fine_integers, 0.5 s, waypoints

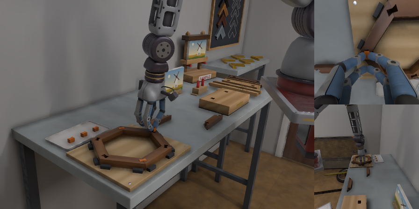R 644 10 876, 8 -4 -100, 50 86 1, 3, tips 18 -8 147, 18 10 146, -18 6 146, -18 -5 146. Base. Camera 527 835 1252, 11 -93 -35, -99 -13 5
64444,1014,87592,7982,29512,-247,277,1843,-848,14662,1842,1029,14632,-1842,633,14568,-1842,-493,14577,0,0,0

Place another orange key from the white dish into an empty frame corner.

64444,1014,87092,7981,29510,-252,0,1843,41,14283,1842,-337,14062,-1842,-498,14053,-1842,645,14039,1,0,0
